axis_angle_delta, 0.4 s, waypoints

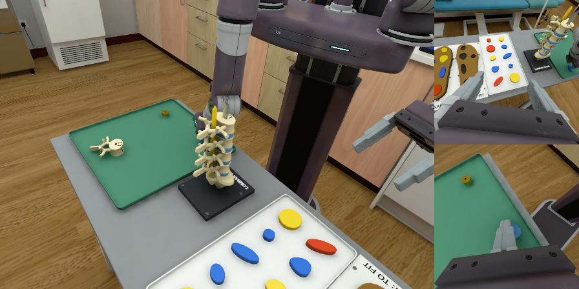R 322 -197 32, -37 -49 -79, -80 60 0, 0. L 401 244 216, 60 -46 -65, -64 -77 -5, 94. Base. Camera 876 191 532, -66 -41 -63, -57 82 6

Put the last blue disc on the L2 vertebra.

right position: 0.3 -3.3 -0.2; rotation: -0.67 -0.49 0.56 0.2
left position: 0.0 0.0 0.0; rotation: 0.83 -0.54 0.10 0.1
base: 0.0 0.0 0.0
